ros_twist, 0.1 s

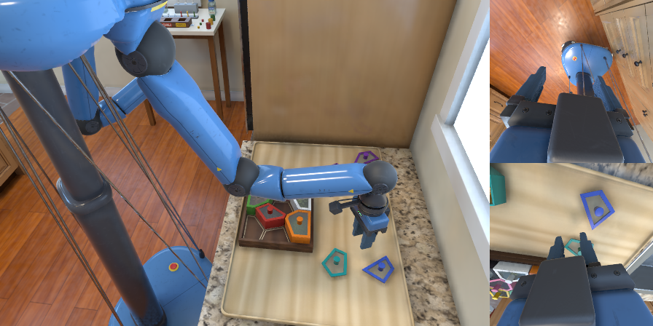R 396 -581 82, 0 1 -100, -40 -92 0, 33. L 300 216 87, 0 0 -100, 0 -100 0, 94. Base. Camera -165 -874 882, 42 61 -67, 79 -61 -5

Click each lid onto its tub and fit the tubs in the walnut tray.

right_twist: {linear: {x: 0.013, y: -0.211, z: -0.064}, angular: {x: 0.00, y: 0.02, z: 0.79}}
right_gripper: {position: 0.033}
left_twist: {linear: {x: 0.000, y: 0.000, z: 0.000}, angular: {x: 0.00, y: 0.00, z: 0.00}}
left_gripper: {position: 0.094}
cmd_vel: {linear: {x: 0.000, y: 0.000}, angular: {z: 0.00}}
